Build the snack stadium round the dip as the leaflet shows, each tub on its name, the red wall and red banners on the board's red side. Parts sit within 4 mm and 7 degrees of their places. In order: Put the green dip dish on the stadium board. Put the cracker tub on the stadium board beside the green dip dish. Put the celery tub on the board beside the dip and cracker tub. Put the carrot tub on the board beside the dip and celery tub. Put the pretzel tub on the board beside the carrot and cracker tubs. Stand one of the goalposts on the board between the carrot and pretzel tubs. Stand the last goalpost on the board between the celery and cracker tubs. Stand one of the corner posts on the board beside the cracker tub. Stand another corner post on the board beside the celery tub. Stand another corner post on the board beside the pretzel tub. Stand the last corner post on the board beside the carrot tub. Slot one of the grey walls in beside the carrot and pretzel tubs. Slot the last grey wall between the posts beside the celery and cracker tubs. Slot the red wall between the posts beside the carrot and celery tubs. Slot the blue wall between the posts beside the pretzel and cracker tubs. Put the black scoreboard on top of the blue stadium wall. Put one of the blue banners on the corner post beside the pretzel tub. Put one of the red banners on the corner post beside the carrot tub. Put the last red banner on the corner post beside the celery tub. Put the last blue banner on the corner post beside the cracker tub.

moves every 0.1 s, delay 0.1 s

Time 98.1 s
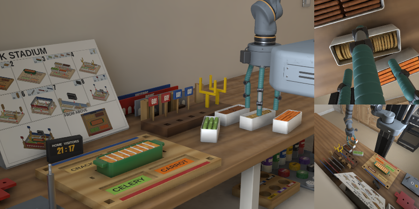C516 R579598600500600501529499596085e591470579

hold
R501509501
R502518501
R501521501
R499517501500499500500
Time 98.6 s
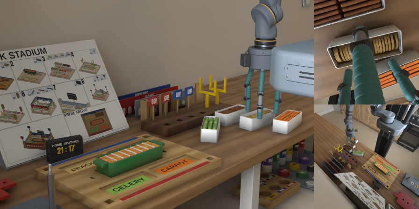C516 R579602600500600501529499596084e590473580

R499509500
hold
hold
R501500500500500500481
hold
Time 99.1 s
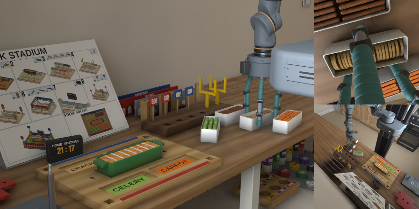C516 R579606600500600501528499596084e589477582

hold
hold
hold
hold
hold
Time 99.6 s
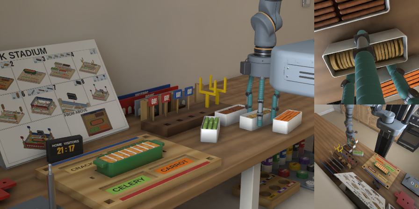C516 R579607600500600501528499596068e589477582

hold
R499488500
R496475498
R486467489
R474466480
R464472474
